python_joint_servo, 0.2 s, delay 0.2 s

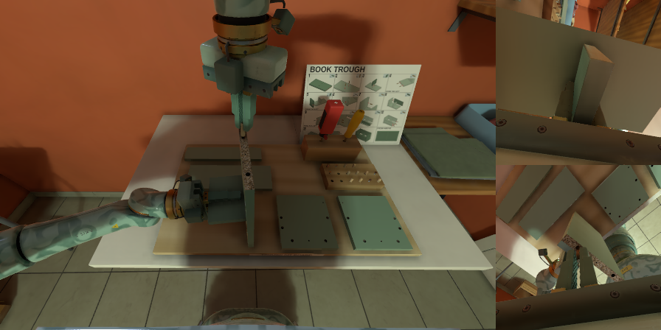R joints 131 10 -102 92 -89 101 -105, 424 8 348, 1 0 -100, -50 -86 0, 6. L joints 42 52 -70 114 -25 30 147, 373 29 165, 10 -100 2, 0 2 100, 15. Torso joints 324. Base. Head 0 50. Camera 148 1 555, 64 0 -77, 0 -100 0
right.servo_j([2.283, 0.172, -1.783, 1.600, -1.556, 1.770, -1.825])
right.gripper.move(0.006)
left.servo_j([0.726, 0.900, -1.230, 1.998, -0.436, 0.530, 2.559])
left.gripper.move(0.015)
torso.move(0.324)
base.move(0.000, 0.000, 0.000)
head.move(0.003, 0.872)

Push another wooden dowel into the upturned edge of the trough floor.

right.servo_j([2.283, 0.177, -1.786, 1.601, -1.557, 1.770, -1.831])
right.gripper.move(0.000)
left.servo_j([0.732, 0.899, -1.243, 1.993, -0.445, 0.525, 2.564])
left.gripper.move(0.000)
